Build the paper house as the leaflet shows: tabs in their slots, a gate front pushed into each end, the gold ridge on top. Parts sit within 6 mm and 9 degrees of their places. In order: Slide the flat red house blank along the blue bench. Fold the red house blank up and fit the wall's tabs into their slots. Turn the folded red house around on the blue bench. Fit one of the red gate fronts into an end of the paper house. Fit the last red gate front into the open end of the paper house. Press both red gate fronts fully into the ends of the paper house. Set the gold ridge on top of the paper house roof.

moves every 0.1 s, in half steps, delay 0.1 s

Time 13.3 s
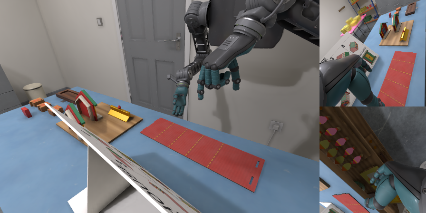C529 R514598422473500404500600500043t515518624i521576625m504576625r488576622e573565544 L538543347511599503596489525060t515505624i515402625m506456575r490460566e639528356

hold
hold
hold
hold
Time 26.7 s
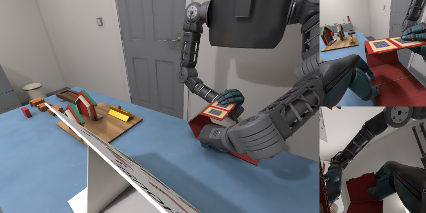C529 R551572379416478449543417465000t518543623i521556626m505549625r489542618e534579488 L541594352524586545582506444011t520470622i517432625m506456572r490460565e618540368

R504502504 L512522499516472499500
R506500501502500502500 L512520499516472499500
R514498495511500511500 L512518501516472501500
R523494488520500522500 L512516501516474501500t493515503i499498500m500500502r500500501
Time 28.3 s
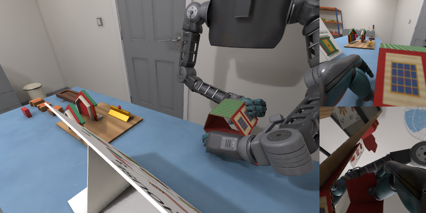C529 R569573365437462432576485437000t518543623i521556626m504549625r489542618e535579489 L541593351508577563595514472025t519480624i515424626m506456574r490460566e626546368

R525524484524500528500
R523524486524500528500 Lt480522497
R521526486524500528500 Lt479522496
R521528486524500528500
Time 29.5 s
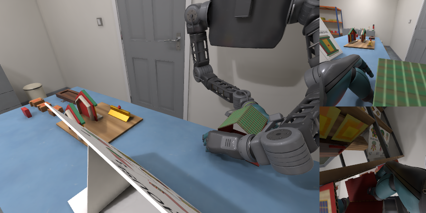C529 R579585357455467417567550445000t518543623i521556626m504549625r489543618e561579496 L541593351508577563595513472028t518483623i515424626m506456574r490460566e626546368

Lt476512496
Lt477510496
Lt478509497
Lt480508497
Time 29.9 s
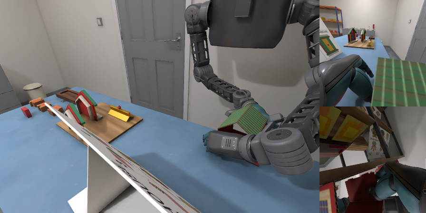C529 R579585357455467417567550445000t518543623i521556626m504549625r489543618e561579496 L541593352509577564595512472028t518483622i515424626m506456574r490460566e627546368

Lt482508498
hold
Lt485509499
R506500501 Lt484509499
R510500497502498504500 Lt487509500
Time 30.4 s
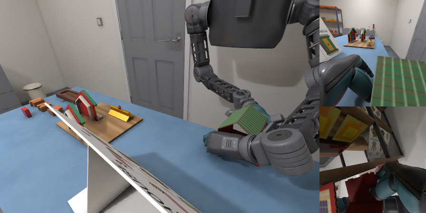C529 R579585356455467417567550445000t518543623i521556626m504549625r489543618e561579496 L542594351508577563595513472026t519481621i515424626m506456574r490460566e627546368

R512502495e489502489
R514502495504500504500e481502484 Lt487508500
R510502495504500504500e483500485 Lt488509501
R508502499502500504500e491500493 Lt489509501
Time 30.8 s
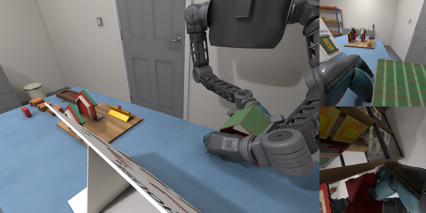C529 R581585355457468416566553446000t518543623i521556626m504549625r489543618e559580493 L542594351508577563595513472026t520481621i515424626m506456574r490460566e627546368

R504502502 Lt491508501
Lt490508501
Lt490508501
hold
Lt490509502
R502502506 Lt489509502
hold
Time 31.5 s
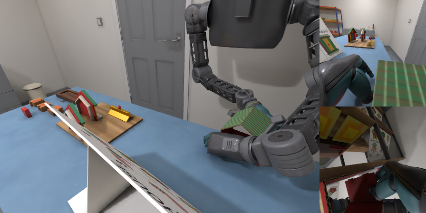C529 R581585355457468416565553446000t518543623i521556626m504549625r489543619e558580493 L542594351508577563595513472024t521479622i515424626m506456574r490460566e626546368

Lt488510502
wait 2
R504506506e494500500 Lt487511501
R502508506e488502497
R502510506e484502495 Lt486512501
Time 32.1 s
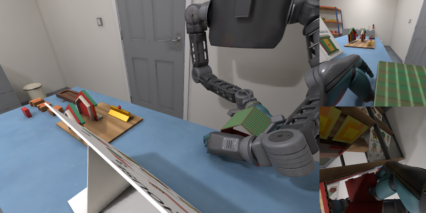C529 R581586355457468416565553446000t518543623i521556626m504549625r489543619e557580493 L541593351508577563595513472025t521480624i515424626m506456574r490460566e626546368

R502508504500500500500e481502494
R504506504498500498500e481500494 Lt485512500
R504506504496500496500e483500493 Lt485513500
R502506504496500494500e481500492
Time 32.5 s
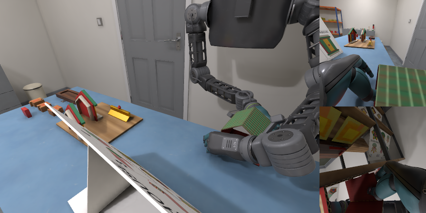C529 R581587355456467416566552445000t518543623i521556626m504549625r489543619e554580491 L541593351508577563595513472025t521480624i515424626m506456574r490460566e626546368

R502504504493500493500e479500490 Lt484513500
R504504504493500493500t494538476r501494496 Lt484514499
R504506504e479498490
Re479498492 Lt483514499
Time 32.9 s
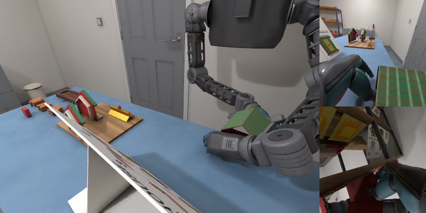C529 R581587355454466418568546443000t517543623i521556626m504549625r488543619e550580489 L541593351508577563595513472026t520481625i515424626m506456574r490460566e626545368

R502506504502500502500r503493495 Lt483514499
Re492500499 Lt482514499
hold
Lt482515499
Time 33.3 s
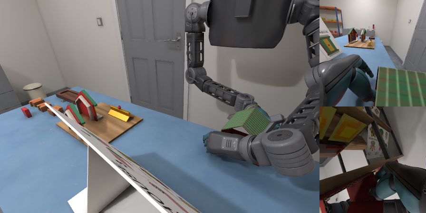C529 R581587355455466418568547443000t517542623i521556626m504550626r488544619e548580488 L541593351508577563595513472026t520481624i515424626m506456574r490460566e626545368

Lt481515499
Rt499529485i499475488m501496498r501495497 L513520507500502500500t488504500i500506500
R502502504t497511496i500491497m500499499r500498499 L511514507494512500500t493499500
R502498504t500499500i500501500m500501500r500501500 L509504507488522501500t495498500i500506500
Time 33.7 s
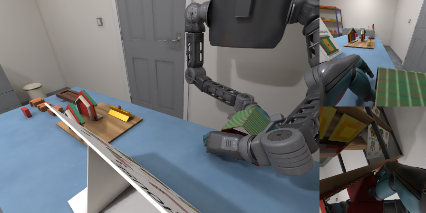C529 R581587355455466418568547443000t517542624i520556626m504550626r488544619e548580488 L542593351511578562594512469022t520479624i515428626m506456574r490460566e625545368

Rt499497500i500503500m500503500r500503500 L505496508486528501500t495498500i500506500
Rt499496500i500505500m500505500r500505500 L500490506484528501500t496498500i500506500e479474492
Rt498482500i500516499m500515499r499521502 L500488506484528501500t497497500i500506500
R502500500t498478500i500519499m500519500r499525502 L503486510484528501500t499496500i500506500
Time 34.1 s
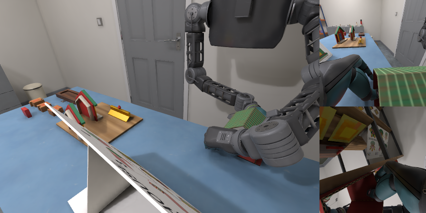C529 R581587355455466417568547444009t517535624i521563626m504556625r488551620e548580488 L543592352522584549586507450016t515476624i515434626m506456574r490460566e621540366

R504500506t498485500i500511499 L505488518484530501500t500496500i501506500
R509500513i500502500m500509500r500511501 L508490521486528499500t500496500i501507500
R516500519 L505494514492516499500t500496500i501507500
R520498524t500501500 Lt500495500i500506500
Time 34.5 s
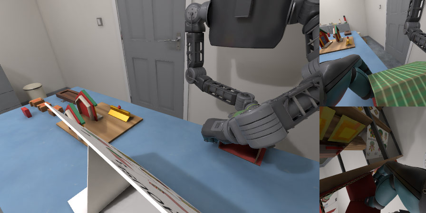C529 R583587358455466417568547444037t515520624i520573625m504572625r487572622e548580490 L544590355530588536576502435007t515471624i516442626m506456574r490460566e620539366

R522498528 Lt500495500i500507500
R523498530 Lt500495500i501506499
R520498524 Lt500495500
R516498519 Lt500495500
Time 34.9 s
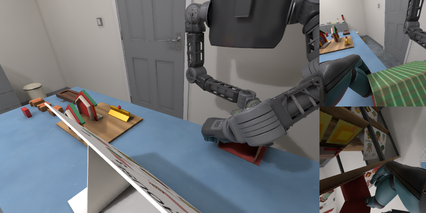C529 R588586364455466417568547444036t515521624i520573625m504572625r487573622e550580494 L544590355530588537576502435000t515466625i517449625m506456574r490460566e620539366

R509500509 Lt500495500
Lt500497499i500503499
Lt500492497i501509497m500500497r500499498
Lt501488495i502515494r500500497
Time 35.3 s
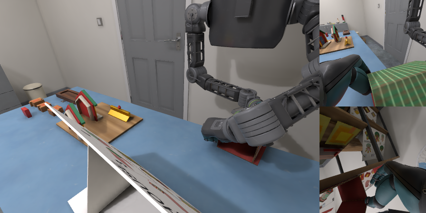C529 R589586365455466417568547444036t515521624i520573625m504572625r487573622e551581495 L544590355530588537576502435000t515464624i517449625m506456574r490460565e620539366

R500500500 Lt501487495m500500497
Lt501486495m500500497r500500497
R500500498 Lm500500497r500500497
R498500498 Lm500500497
Lm500500497r500500497
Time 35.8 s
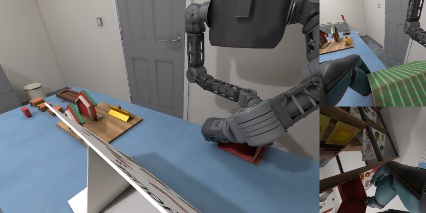C529 R589586365455466417568547444036t515521624i520573625m504572625r487573622e550581495 L544590355530588537576502435000t515463624i517450625m506456569r490460561e620539366

hold
Lm500500497r500499497
hold
Rt500499500i500502500 Lm500500497r500499498
Rt500492502i500510502m500492496r500495498
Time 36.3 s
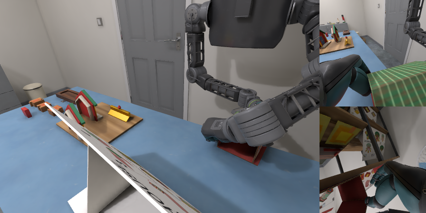C529 R589586365455466417568547444037t515521624i520573625m504572625r487573622e550581495 L544590355530588537576502435000t515463624i517450625m506456565r490459557e620539366

Rt499480502i497522502m501478479r501478486
Rt500472499i495526499m502472459r502467464 Lm500499499r500498499
Rt500475497i495522496m502480459r503473455
Rr502490461
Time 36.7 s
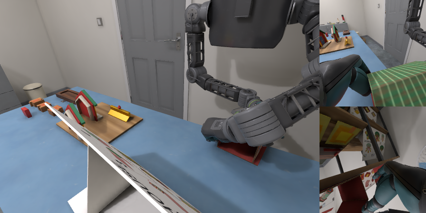C529 R589586365455466417568547444061t515495625i516598626m506544587r489540588e550581495 L544590355530588537576502435000t515463624i517450625m506455563r490457556e620539366

Rm501500488r501499481
Rm500500495r500500493
Rm500500497r500500496
R491486507504500500500t500511501i500488501r500501497
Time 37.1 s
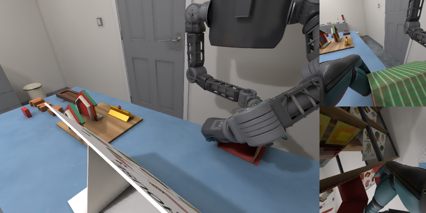C529 R589586365455466417568547444071t515488623i515604624m506543575r490539568e550581495 L544590355530588537576502435000t515463624i517450625m506455563r490457556e620539366

R472460522510500501500m500500499
R457444536516500503500t500515501i500487501e467502539 L488500503
R449442540520498504500t500512500i500489500e415498511 L464500507
R445444537525498506500t500512500i500489500e393492487 L445498509500498502500
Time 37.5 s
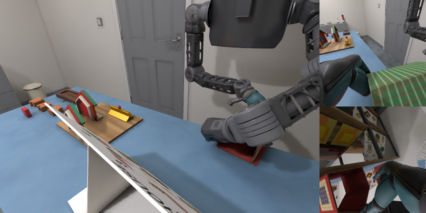C529 R581577371456475414568554450047t515504625i515589626m506543574r490540566e543581501 L542590355530588537576502435000t515463624i517450625m506455563r490457556e617538367

R435444536531498505500t500513500i500490500 L444498499498486502500
R429444538535498507500t500503500i500499500 L457500488498472500500
R419444535537498507500t500507500i500495500m500500498r500500499 L466500481500464500500
R408446526537500507500t500502500m500501500r499500500 L466500479500462500500
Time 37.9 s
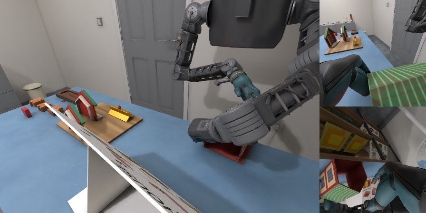C529 R567566378459494409566567466034t515513625i515581626m506543574r490540566e521577497 L531589354523588541586502448000t515463624i517450625m506455563r490457556e611536369

R401450518537500507500t500503500m500500501 L466500481500462500500
R399454516537500507500t500501500i500497500m500500501 L468500483500462500500
R397460515537500505500t501508499i501492499m500500499r500500499 L474502482500462500500
R395466513537500505500t500501500i500500499m500500499r501500500e440458473 L476502482498462502500
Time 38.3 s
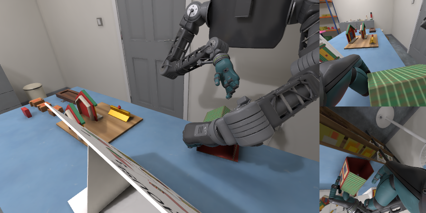C529 R546557382461516409562577486027t515517624i515575626m506544574r489540566e505568491 L524589350511588546596501474000t515463624i517450625m506455563r490457556e614538368

R393470511537500507500i500502500m500500501e446458474 L479500484498462502500
R393474511537500507500m500500501e448454474 L483500485500462500500
R390476507537502507500e450452474 L485502485500462500500e536514493
R388478505537502507500e456450474 L485502487500464502500
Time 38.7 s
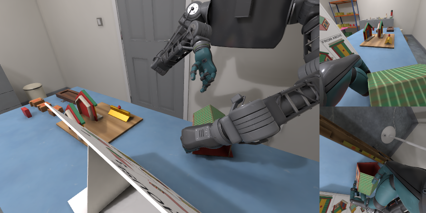C529 R524552385461537416558581508028t515517625i515577625m506544574r490540566e494559486 L519590347498588547600501501000t515463624i517450625m506455563r490457556e621542367

R390482503537500507500e460450475 L489500489498464500500
R392484505537498507500 L493502491500462500500
R392488507537498507500e451432484 L495502492500462500500
R392492509537500507500e437412495 L497502492500462500500
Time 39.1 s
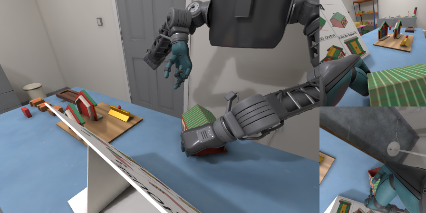C529 R501549387460556427553579531028t515517625i515577626m506544574r490540566e484547482 L517590344486588545596501528000t515463624i517450625m506455563r490457556e629545367

R393494513537500507500e438400501 L497500492498462500500
R393496517537498507500e448400502 L500502496500464500500
R395498521537498507500e458406503 L504502498500464500500
R396502523537500507500e468412501 L506500498500462500500
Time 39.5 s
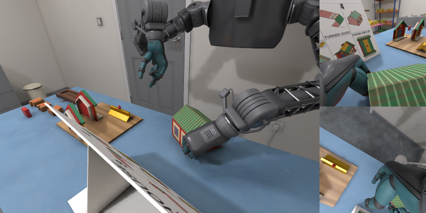C529 R479549391457571444549570552028t515517625i515577626m506544574r490540566e473527483 L517590343474588539585501553000t515463624i517450625m506455563r490457556e636547366

R396502525537498507500e477416494 L506500500500462500500
R396502525537498507500e485420489 L508500501500462500500
R398504525537498507500e493426483 L508502505500462500500
R398506525537498507500e500434474 L510502505500462500500
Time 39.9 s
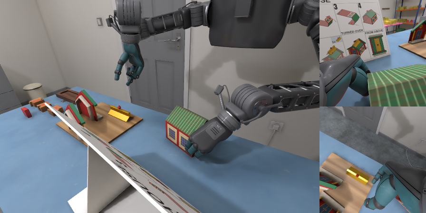C529 R457550396454581464545556569028t515517625i515577626m506544574r490540566e469510481 L518590343464588531567502574000t515463624i517450625m506455563r490457556e641550368

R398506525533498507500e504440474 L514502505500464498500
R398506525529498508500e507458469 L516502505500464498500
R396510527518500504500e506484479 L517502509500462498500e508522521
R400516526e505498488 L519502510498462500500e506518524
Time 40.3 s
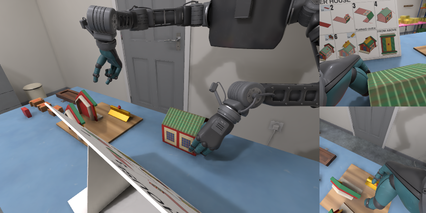C529 R435552402452585480542543580028t515517625i515577626m506544574r490540566e471501475 L521590343457588520545501589000t515463624i517450625m506455563r490457556e643556372

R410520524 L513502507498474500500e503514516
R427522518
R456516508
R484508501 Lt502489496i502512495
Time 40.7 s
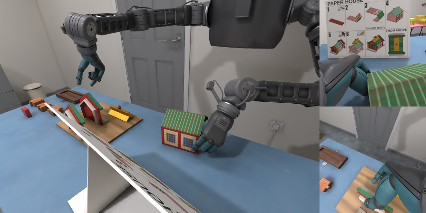C529 R419556406452585480543542580028t515517625i515577626m506544574r490540566e472502473 L523590344455588515534502594000t515463624i517450625m506455563r490457556e644557374

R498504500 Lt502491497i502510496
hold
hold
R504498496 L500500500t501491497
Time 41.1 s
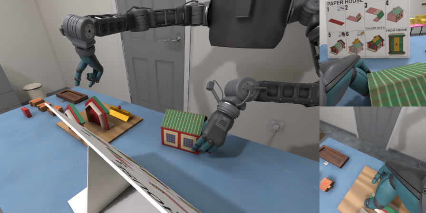C529 R419556406451585480542543580028t515517625i515577626m506544574r490540566e472502473 L523590344455588515535502594000t516463624i518450625m506455563r490457556e644557374

R520486480498500496500
R539476463493500493500
R552482450491500489500
R558498445489498487500
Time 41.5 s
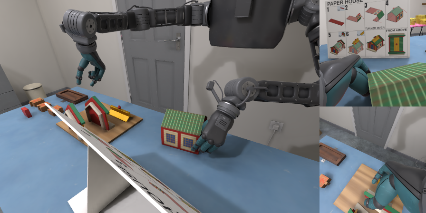C529 R426553399455586477544544578028t515517625i515577626m506544574r490540566e473501469 L523590344455588515535502594000t516464624i518450625m506455563r490457556e644557374

R554514449491498487500
R541520460493500491500
R522514476496500494500
hold
